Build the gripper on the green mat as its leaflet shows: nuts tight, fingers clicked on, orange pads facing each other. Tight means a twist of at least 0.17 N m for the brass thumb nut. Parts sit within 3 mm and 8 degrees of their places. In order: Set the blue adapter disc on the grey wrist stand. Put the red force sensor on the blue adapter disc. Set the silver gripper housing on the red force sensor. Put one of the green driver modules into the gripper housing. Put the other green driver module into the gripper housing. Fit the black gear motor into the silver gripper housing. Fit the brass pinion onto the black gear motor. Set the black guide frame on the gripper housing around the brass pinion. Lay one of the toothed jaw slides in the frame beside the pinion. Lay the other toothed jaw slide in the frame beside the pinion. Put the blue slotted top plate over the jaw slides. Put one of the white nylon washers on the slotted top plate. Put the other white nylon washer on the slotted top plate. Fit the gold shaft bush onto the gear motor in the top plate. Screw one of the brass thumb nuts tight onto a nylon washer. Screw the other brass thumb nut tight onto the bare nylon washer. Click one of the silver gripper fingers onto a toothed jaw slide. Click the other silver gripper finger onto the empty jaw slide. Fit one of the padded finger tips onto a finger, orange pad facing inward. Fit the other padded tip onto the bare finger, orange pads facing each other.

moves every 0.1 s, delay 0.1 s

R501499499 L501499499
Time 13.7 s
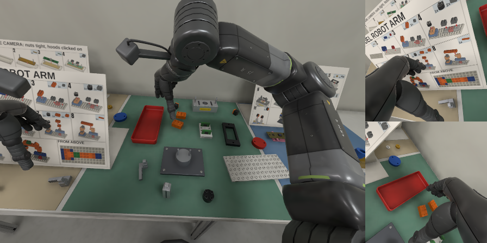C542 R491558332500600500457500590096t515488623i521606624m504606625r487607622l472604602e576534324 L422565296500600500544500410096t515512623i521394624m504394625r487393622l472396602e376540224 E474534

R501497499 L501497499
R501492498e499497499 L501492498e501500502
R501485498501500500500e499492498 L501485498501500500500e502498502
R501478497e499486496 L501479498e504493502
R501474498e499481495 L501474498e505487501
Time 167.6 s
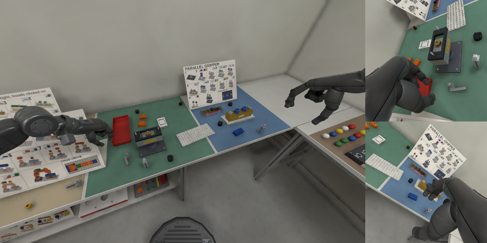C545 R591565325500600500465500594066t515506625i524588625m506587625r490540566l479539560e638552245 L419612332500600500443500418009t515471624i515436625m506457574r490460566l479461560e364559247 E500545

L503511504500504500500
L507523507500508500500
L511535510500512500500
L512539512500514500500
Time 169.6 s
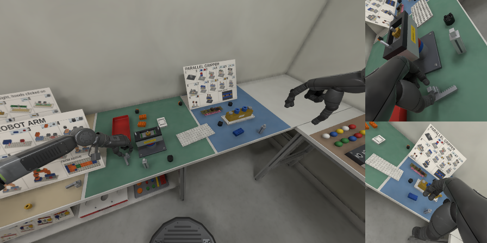C545 R591565325499600500465500594066t515506625i524588625m506587625r490540566l479539560e638552245 L428649339500600500418500443008t515470624i515437625m506457574r490460566l479461560e371578262 E500545

L500507500i500504500
Lt500501500i500504500
L500500500t500498499i500502499
L500501500t500492498i501507498m500500498r500500498l500500498
Lt501485496i502511496m500500497r500500497
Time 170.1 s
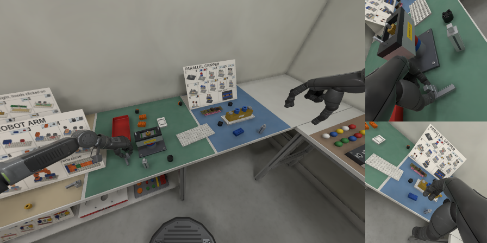C545 R591565325499600500465500594066t515506625i524588625m506587625r490540566l479539560e638552245 L428651339500600500418500443004t515468624i516440625m506457574r490460566l479461560e372579263 E500545

Lt501484495i502513495m500500497l501500497
Lt501484495i502514495m500500497r500500497
Lm500500497r500500497l501499498
Lm500500497l501500498
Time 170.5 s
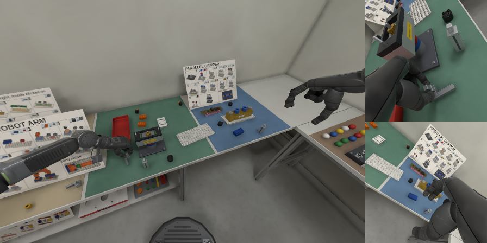C545 R591565325499600500465500594066t515506625i524588625m506587625r490540566l479539560e638552245 L428651339500600500418499443002t515466624i516441625m507456571r490460562l479461557e372579263 E500545

L500497500m500500497r500500497l500500498
L500491500
L500482500500499500500m500500497r500500497l500500498
L500473498500497500500e494485496
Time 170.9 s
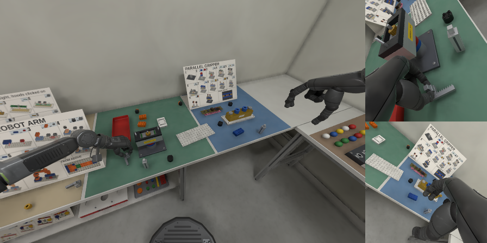C545 R591565325500600500465500594066t515506625i524588625m506587625r490540566l479539560e638552245 L428649338500600500418499443002t515466624i516441625m507456567r490460559l479460554e372579262 E500545

L502466494500492499500m500500497r500499498l500499498
L504461489500485499500
L506455484500479500500
L507449480500475500500t502485495m500499498r499499499l500499499
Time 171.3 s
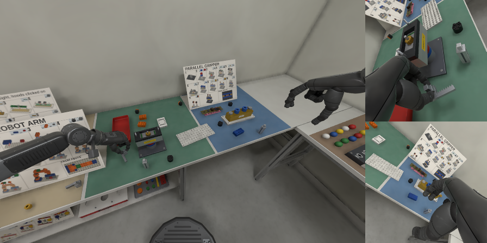C545 R591565325499600500465500594066t515506625i524588625m506587625r490540566l479539560e638552245 L429636336500600500427500432002t515466624i516441625m507456564r491459557l479459552e369572259 E500545

L508445480500471500500
L510443482499468500500
L514452494499466500500r500499499
L520468514499465500500
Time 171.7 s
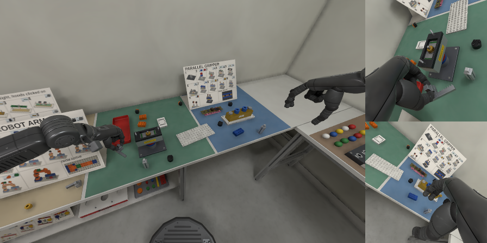C545 R591565325500600500465500594066t515506625i524588625m506587625r490540566l479539560e638552245 L432615328500600500459500409002t515466624i516441625m507455563r490458556l478458551e365564252 E500545

L525486534499466499500
L528499547499468499500e537528570
L527507550499471500500e542524566
L525510546500474501500e543519557
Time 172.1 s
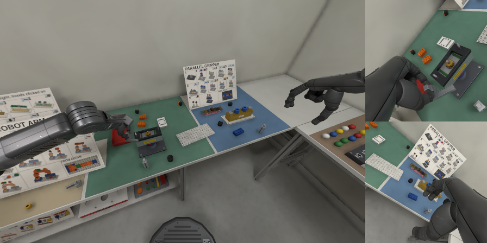C545 R591565325500600500465500594066t515506625i524588625m506587625r490540566l479539560e638552245 L441610341501600499502499400002t515466624i516441625m507455563r490458556l478458551e373572271 E500545

L519512534500478501500
L512517520500482500500
L506517510500487500500
L502512504500493500500
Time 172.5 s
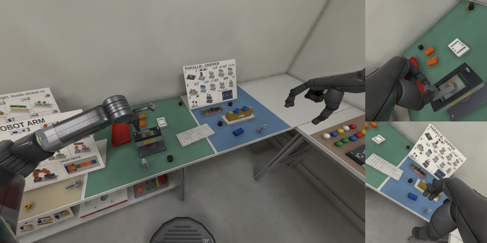C545 R591565325499600500465500594066t515506625i524588625m506587625r490540566l479539560e637552244 L448615353501600500531499405002t515466624i516441625m507455563r490458556l478458551e387578287 E500545

L500505501500497500500
hold
hold
hold
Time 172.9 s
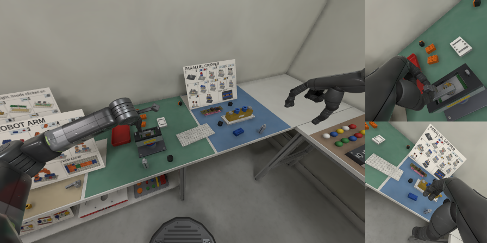C545 R591565325499600500465500594066t515506625i524588625m506587625r490540566l479539560e638552245 L448618354501600500535499406002t515466624i516441625m507455563r490458556l478458551e389580289 E500545

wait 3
L499499499
hold
hold
L498499498501499498500
L497501498502499494500
L496503498503499491500
L496503498504499489500
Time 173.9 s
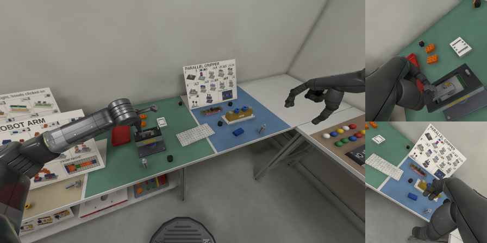C545 R591565325499600500465500594066t515506625i524588625m506587625r490540566l479539560e637552245 L448618354504600501535499406002t515466624i516441625m507455563r490458556l478458551e388581288 E500545

L496503497504498489500
L496504498504498489500
L497504498503499492500
L498505499
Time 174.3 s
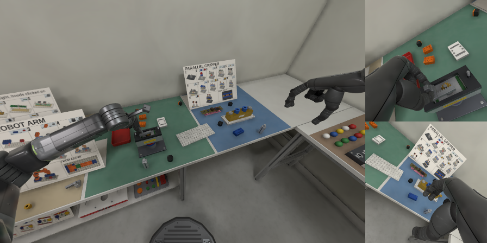C545 R591565325499600500465500594066t515506625i524588625m506587625r490540566l479539560e638552245 L447620353518598506537499407002t515466624i516441625m507455563r490458556l478458551e384582281 E500545

L499505499
L499505500500499499500
L500504499
L500503498500500500500
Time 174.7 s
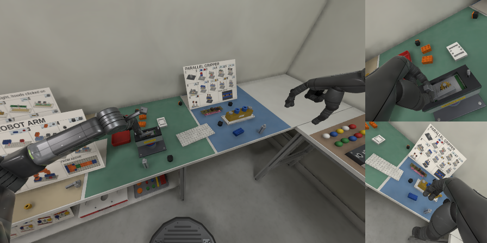C545 R591565325499600500465500594066t515506625i524588625m506587625r490540566l479539560e638552245 L447622353522597508538499407002t515466624i516441625m507455563r490458556l478458551e382583279 E500545

L500503497499500502500
L500503498499500503500
L502503500498500507500
L503503501496500512500
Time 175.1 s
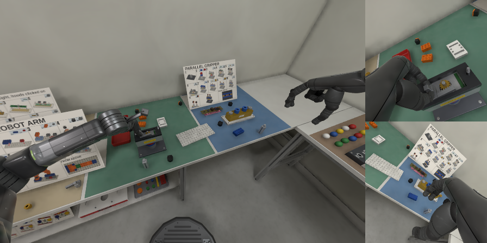C545 R591565325499600500465500594066t515506625i524588625m506587625r490540566l479539560e638552245 L447624353520598507538499408002t515466624i516441625m507455563r490458556l478458551e383584280 E500545

L504501502495500513500
hold
L500499500499500503500
hold
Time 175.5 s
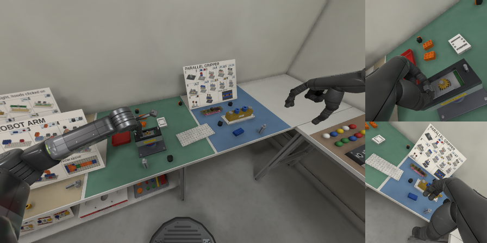C545 R591565325499600500465500594066t515506625i524588625m506587625r490540566l479539560e637552245 L448625353506600502538499408002t515466624i516441625m507455563r490458556l478458551e388584286 E500545

hold
hold
Rt500498500i499503500m500495499
Rt500493501i496509501m499478490
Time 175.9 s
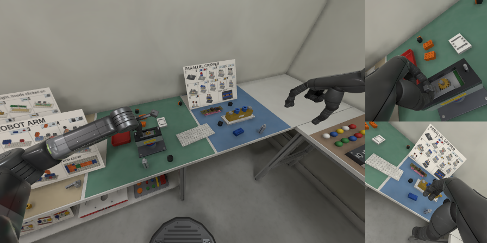C545 R591565325499600500465500594066t515506625i524588625m506587625r490540566l479539560e638552245 L448625353505600502538500408002t515466624i516441625m507455563r490458556l478458551e388584286 E500545

Rt500486500i494514500m499464472
Rt500485498i493514498m500464459
Rt500489498i496508498m499479463
Rm500492481
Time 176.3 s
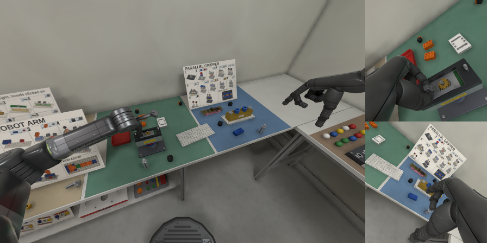C545 R591565325499600500465500594068t515493625i519602625m505551598r490540566l479539560e638552245 L448625353505600502538500408002t515466624i516441625m507455563r490458556l478458551e388584286 E500545

Ri498501499m501498493
Rm501500495
Lt502489496i502511496
Ri500501500 Lt501496499i501504499
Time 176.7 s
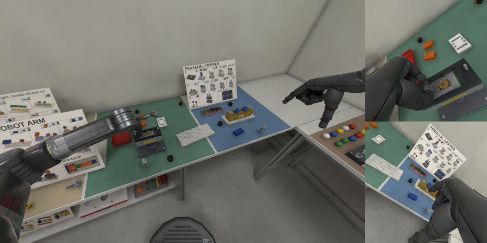C545 R591565325499600500465500594071t515488623i515605624m506543577r490540566l479539560e638552245 L448625353505600502538500408002t515466624i516441625m507455563r490458556l478458551e388584286 E500545

Lt500501500i500499500
Lt500501500i500499500
Lt500502500i500498500
Lt500502500i499498500
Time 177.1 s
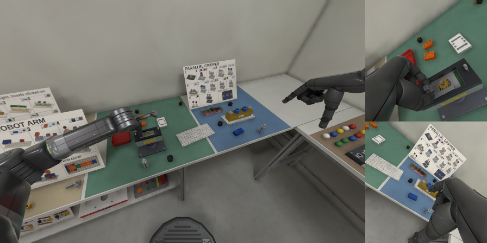C545 R591565325499600500465500594072t515488623i515606624m506544575r490540566l479539560e638552245 L448625353506600502538500408005t515467624i516439625m507455563r490458556l478458551e388584286 E500545

hold
Lm500500502r500501502l500501501
R498500499t500508502i500497501 L499498499t500501500i500499500m500501505r500501504
R490504500500501500500t500513502i500492502 L499489499t500501500m500501504r500501503l501502505
R481509501500502500500t500516501i500489501 L497477498m499501506r500501506l501501505e497488503
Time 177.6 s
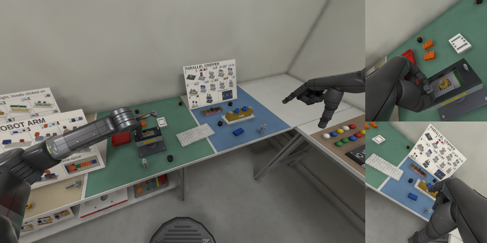C545 R590565325499600500465500594067t515491624i515604624m506544575r490540566l479539560e638552245 L448624353505600502538499408008t515469624i515437625m507456566r490459559l478459552e388584286 E500545

R470514503500502500500t500511500i500488501 L492465495t500501500m499500504l500501503e493482501
R464518504500503500500t500509500i500489500 L485459490m500499504r500501504l500500502e488479496
R457522504500503500500t500511500i500488500 L477457483499501501500m500499503r500500502l500500502
R454524504500504500500t500513500i500489500 L471457478m500500502r500500502
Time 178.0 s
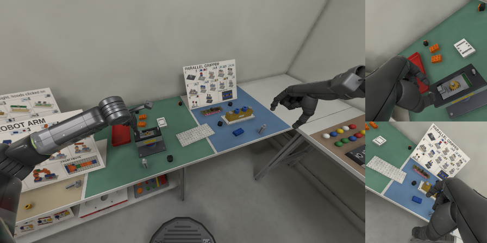C545 R579572327499600500468500595044t515507625i515589626m506544575r490540566l479539560e637553249 L444611350505600502538500408009t515470624i515436625m506456571r490460564l478461557e385579286 E500545

R452524504500504499500t500511500i500489500 L468457476499501501500m500500502r500500502l500500502
R452524504500504499500t500509500i500488500 L467457475500501501500m500500502
R452525504501504500500t500508500i500488500 L468457475499501502500m500500502l501500501
R452526505501504500500t500509500i500488500 L468457475499501502500
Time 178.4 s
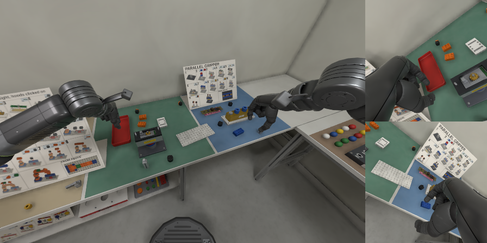C545 R561582328500600500473500596024t515520625i515574626m506544574r490540566l479539560e633556264 L432595341504600502537500407009t515470624i515436625m506456573r490460566l478461559e377570277 E500545

R453525505500504500500t500504500i500494500e475512546 L469457476499501501500
R453524505500504500500t500505500i500496500e471512546 L469457476499501501500
R455523504500504500500t500504499i500495499e468512543 L469458476499501501500e486479470
R458522504500504500500t501512497i501488497m500500497r500500498l500501498e468513538 L471460477499501501500
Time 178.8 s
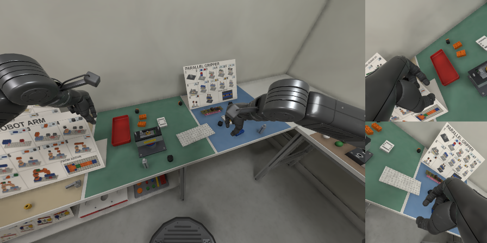C545 R542591330500600500479500598012t515527625i516565626m506544574r490540566l479539560e623560282 L420577331502600501535500406009t515470624i515436625m506456574r490460566l479461559e370561266 E500545

R464519503501503500500t500501500i499500500m500500499r501500500l501500500 L476466481500501501500
R472516502501502500500m500500501r500500501l500500501 L482473485500501501500
R484509501m500500502r500500501 L489483491
hold
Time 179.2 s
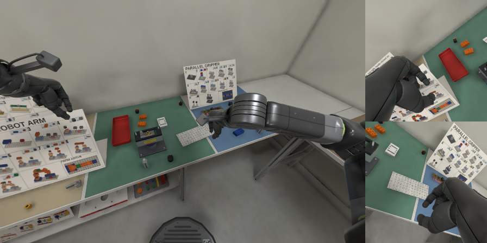C545 R529599332500600500483500598008t515530624i515563625m506544574r490540566l479539560e612565295 L411565324501600501534500406009t515470624i515436625m506456574r490460566l479461559e367555257 E500545

Ri500501500
hold
hold
hold
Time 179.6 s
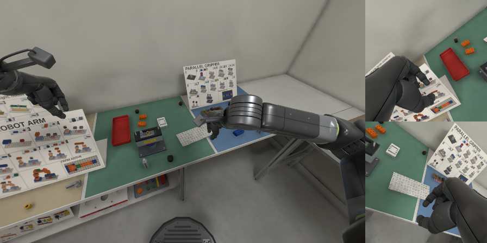C545 R528599332500600500483500598010t515529625i515564625m506544575r490540566l479539560e610566296 L410565324501600500534500406009t515470624i515436625m506456574r490460566l479461559e366555256 E500545

hold
L502499499
R502499499
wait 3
B500501501
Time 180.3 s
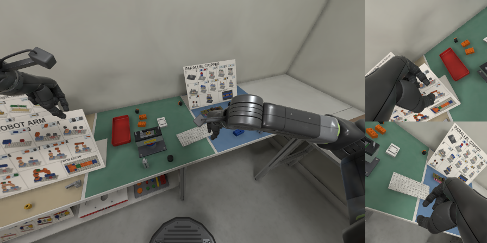C545 R528599332500600500483500598010t515529625i515564625m506544575r490540566l479539560e610566296 L411565324501600500534500406009t515470624i515436625m506456574r490460566l479461559e366555256 E500545

B499506507
B497517518
R498498499 B494529530
B492540541
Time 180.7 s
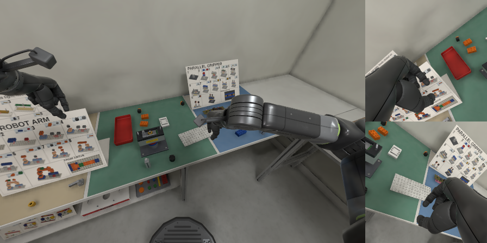C545 R528600332500600500483500598010t515529625i515564625m506544575r490540566l479539560e608566295 L410564324500600500534500406009t515470624i515436625m506456574r490460566l479461559e364555256 E500545

B490548550
L496500498 B489552555
L502499499500500500500 B489554557
B489552555
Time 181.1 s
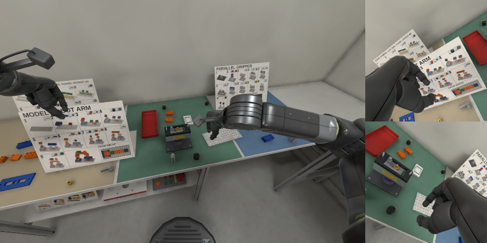C545 R528599331500600500482500598010t515529625i515564625m506544575r490540566l479539560e610566296 L410565324501600500535500406009t515470624i515436625m506456574r490460566l479461559e366555255 E500545

B490547550
B492540542
B494530532
L504498500 B496519520
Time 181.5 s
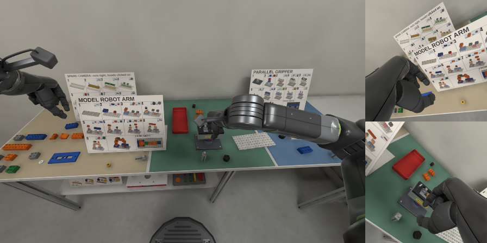C545 R529599332501600500483500598010t515529625i515564625m506544575r490540566l479539560e612566296 L412565324501600500534500406009t515470624i515436625m506456574r490460566l479461559e368555258 E500545

hold
hold
hold
hold
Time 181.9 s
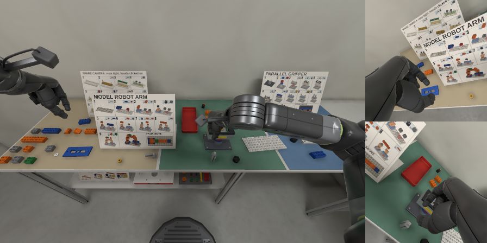C545 R530599332500600500483500598010t515529625i515564625m506544575r490540566l479539560e612566295 L412565324501600500534500406009t515470624i515436625m506456574r490460566l479461559e368555258 E500545

hold
hold
hold
hold
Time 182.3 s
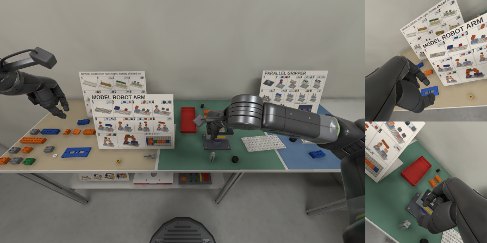C545 R528599332500600500482500598010t515529625i515564625m506544575r490540566l479539560e610566296 L411565324501600500534500406009t515470624i515436625m506456574r490460566l479461559e366555257 E500545

hold
hold
hold
R488505501
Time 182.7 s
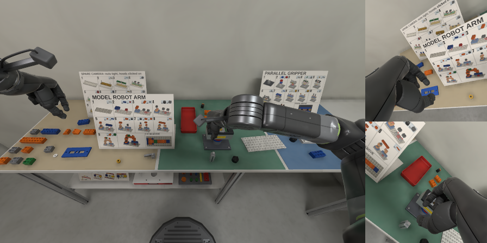C545 R528599332500600500483500598010t515529625i515564625m506544575r490540566l479539560e610566296 L411565324500600500534500406009t515470624i515436625m506456574r490460566l479461559e366555257 E500545

R475511502
R462518503
R455521504
R451523505
